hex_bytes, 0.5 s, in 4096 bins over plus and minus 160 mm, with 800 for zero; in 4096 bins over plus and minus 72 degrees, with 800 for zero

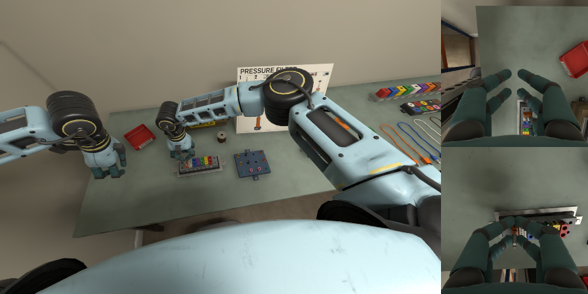R -147 535 293, -1 100 0, 99 1 10, 0, tips 19 -6 130, 19 7 130, -19 10 131, -19 -10 131. L -319 414 181, -24 97 -4, -16 0 99, 9, tips 19 12 131, 19 -12 131, -19 -13 131, -19 12 131. Base. Head -11 58. Camera 615, 0 85 52, 100 0 0

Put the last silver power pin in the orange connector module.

80580384E800800800FFF800800800800800800800800800800800800800800800800800800ECA800800800800800800800800800800800800800800800800800
